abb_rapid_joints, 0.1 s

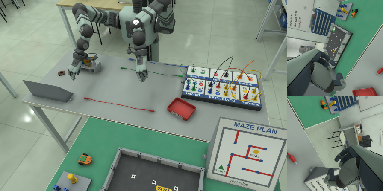R joints 128 18 52 79 66 1 -40, 628 -213 185, 1 -34 -94, 100 1 0, 14, tips 14 21 90, 14 58 91, 5 37 62, -8 34 55. L joints 144 5 27 77 50 -22 -30, 621 223 260, -2 34 -94, -100 -6 0, 14, tips 14 -21 90, 14 -59 92, 5 -37 62, -8 -34 55. Torso joints 647. Base. Camera 1325 474 925, -64 -24 -73, -30 95 -5
T_ROB_R: MoveAbsJ [127.8,18.3,52.1,78.8,65.5,1.5,-40.5], vmax, fine, tool0;
T_ROB_R: g_MoveTo 13.6;
T_ROB_R: Set_thumb [14.0,21.0,90.2];
T_ROB_R: Set_index [14.2,57.9,91.2];
T_ROB_R: Set_middle [4.7,36.5,62.3];
T_ROB_R: Set_ring [-8.4,33.9,55.2];
T_ROB_L: MoveAbsJ [144.3,5.2,26.7,77.0,49.7,-22.4,-30.0], vmax, fine, tool0;
T_ROB_L: g_MoveTo 14.2;
T_ROB_L: Set_thumb [14.4,-20.8,90.4];
T_ROB_L: Set_index [14.0,-58.6,91.6];
T_ROB_L: Set_middle [5.4,-36.6,62.5];
T_ROB_L: Set_ring [-8.4,-34.0,55.2];
Set_torso [646.6];
Set_base [0.0,0.0,0.0];

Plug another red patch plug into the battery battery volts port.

T_ROB_R: MoveAbsJ [127.0,15.6,51.5,77.5,66.3,1.9,-40.1], vmax, fine, tool0;
T_ROB_R: g_MoveTo 14.3;
T_ROB_R: Set_thumb [14.7,20.7,90.3];
T_ROB_R: Set_index [14.1,57.5,90.9];
T_ROB_R: Set_middle [4.7,36.6,62.5];
T_ROB_R: Set_ring [-8.3,33.9,55.3];
T_ROB_L: MoveAbsJ [143.7,5.1,25.8,77.8,49.5,-20.9,-30.3], vmax, fine, tool0;
T_ROB_L: g_MoveTo 14.8;
T_ROB_L: Set_thumb [14.4,-20.7,90.4];
T_ROB_L: Set_index [13.9,-58.7,91.6];
T_ROB_L: Set_middle [5.4,-36.6,62.6];
T_ROB_L: Set_ring [-8.4,-34.0,55.3];
Set_base [-0.1,0.1,0.0];
